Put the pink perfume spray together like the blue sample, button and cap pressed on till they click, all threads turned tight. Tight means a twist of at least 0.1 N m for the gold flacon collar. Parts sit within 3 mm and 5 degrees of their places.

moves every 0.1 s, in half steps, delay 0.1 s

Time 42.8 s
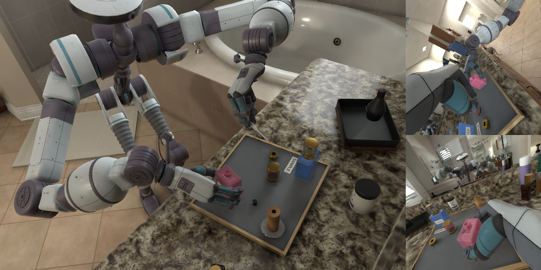C544 R495686390565560546558500419067t522514653i530601654m506601654e340705399 L515667436519587454561526575000t521456653i524428655m509445580e562640584

L495460474506476529500
L493462473506476529500
L494462471506476529500
L490464468506476529500
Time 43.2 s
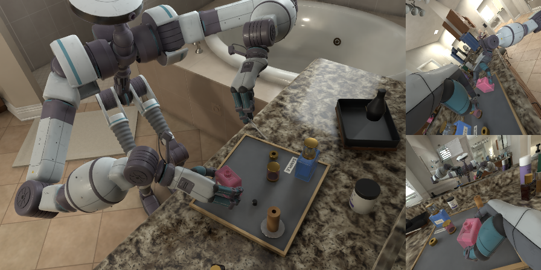C544 R495686390565560546558500419067t522514653i530601654m506601654e340705399 L514659431507592462541532585000t521456653i524428655m509445580e562637578

L491468466506476529500
L491472466506476529500
L491472464506474529500e500480465
L489476464508474529500e498476462
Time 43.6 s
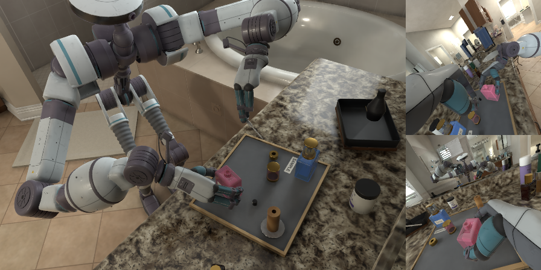C544 R495686390565560546558500419067t522514653i530601654m506601654e340705399 L511652425493594466518534592000t521456653i524428655m509445580e563633570

L488478461506476529500e498480462
L488480461506476529500e498484462
L489482459506476531500e498484464
L489484459506476531500
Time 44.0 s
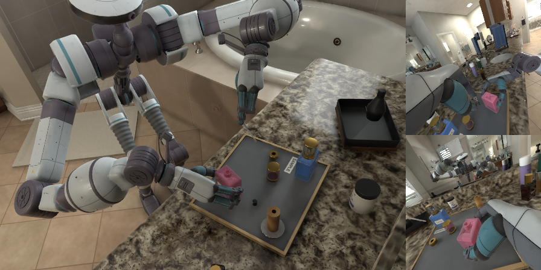C544 R495686390565560546558500419067t522514653i530601654m506601654e340705399 L508647417479593469495530595000t521456653i524428655m509445580e562629562

L489488459506476529500
L487490459506474529500
L487494457506474529500
L487496457506476529500
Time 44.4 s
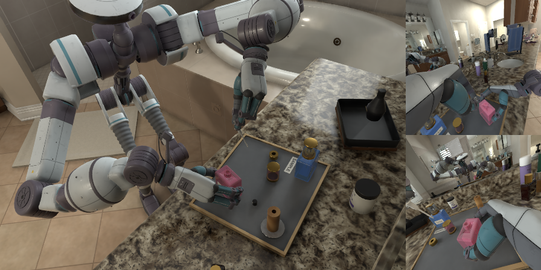C544 R495686390565560546558500419067t522514653i530601654m506601654e340705399 L505644409464588469472522594000t521456653i524428655m509445580e562626554

L487500459506476529500
L485502458506476529500
L485508458506476529500e492492460
L487514459507478527500
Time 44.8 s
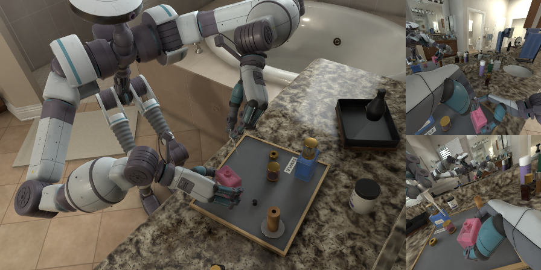C544 R495686390565560546558500419067t522514653i530601654m506601654e340705399 L502644400452581466453509588000t521456653i524428655m509445580e561625546

L490520468503486518500
L491524479500494506500
L497520489500498500500
L497514495
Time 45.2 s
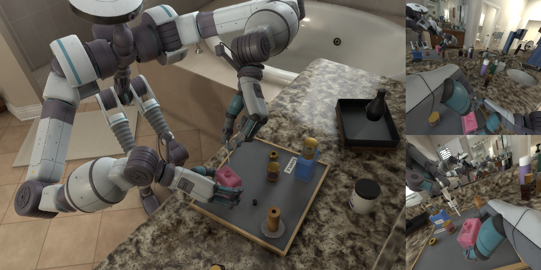C544 R495686390565560546558500419067t522514653i530601654m506601654e340705399 L499647393445575463444499583000t521456653i524428655m509445580e560625540

L498508499
hold
hold
hold
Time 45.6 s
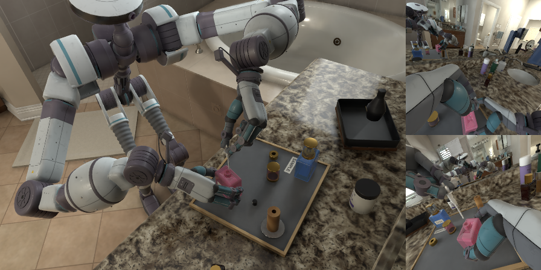C544 R495686390565560546558500419067t522514653i530601654m506601654e340705399 L499649392445575463444500583000t521456653i524428655m509445580e560626539

L499502502
L499508502499500502500
L497516503
L497524503501500502500
L499534502501500502500e503508505
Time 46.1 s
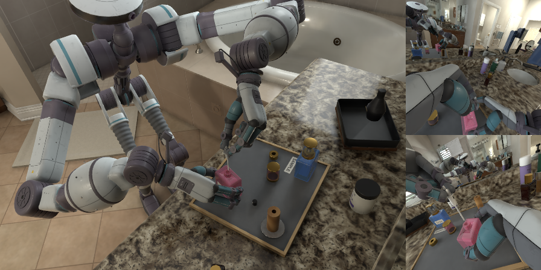C544 R495686390565560546558500419067t522514653i530601654m506601654e340705399 L498651393445575463444499583000t521456653i524428655m509445580e560627539

L500546500
L500560500
L502572501
L502564501e505526504
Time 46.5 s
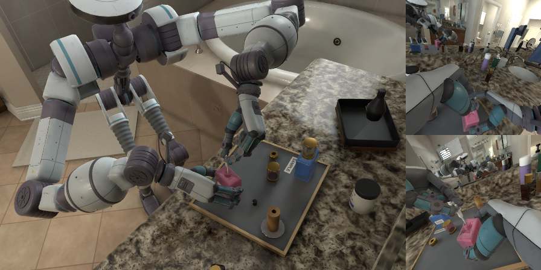C544 R495686390565560546558500419067t522514653i530601654m506601654e340705399 L498661393444574463444498583000t521456653i524428655m509445580e561630540

L500548500e503514503
L498530499
L500520500
hold
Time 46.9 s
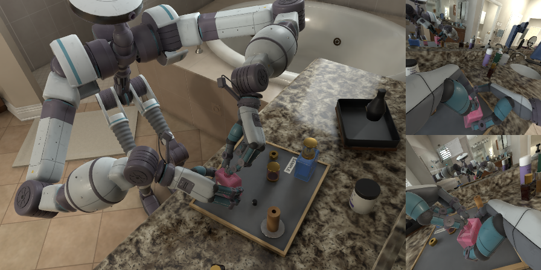C544 R495686390565560546558500419067t522514653i530601654m506601654e340705399 L498671393444574463444498583000t521456653i524428655m509445580e562635540

hold
hold
L500502500t500494498i501507498m500499499
Lt500498499i500502499m500500499
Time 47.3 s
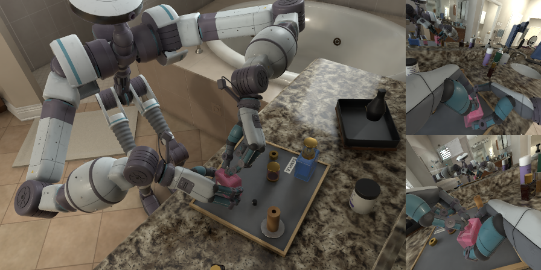C544 R495686390565560546558500419067t522514653i530601654m506601654e340705399 L498671393444574463444498583000t522456653i524428655m509445580e562635540

Lt500501500i500499500m500501500
L502500501m500501501
L505494504t500501500i500499500
L510484507t500501500i500499500
